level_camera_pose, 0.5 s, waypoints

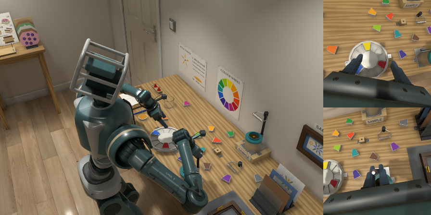R 145 1096 1063, 44 85 29, 54 0 -84, 12. L -21 1095 1329, 50 87 6, 11 0 -99, 80. Base. Camera 1265, -2 60 80, 100 4 0
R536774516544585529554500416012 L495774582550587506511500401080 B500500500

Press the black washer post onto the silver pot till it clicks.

R536778516543586528554500416000
